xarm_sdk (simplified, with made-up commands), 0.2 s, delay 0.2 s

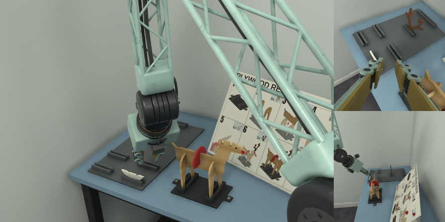R 688 -383 119, 47 -38 -80, -62 -79 2, 34. Camera -16 448 845, 53 -71 -47, -82 -56 -8
arm.set_servo_cartesian([687.9, -383.3, 118.9, 178.8, -37.1, -37.4])
arm.set_gripper_position(164)

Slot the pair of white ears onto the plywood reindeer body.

arm.set_servo_cartesian([731.6, -379.6, 100.0, 179.6, -33.3, -21.4])
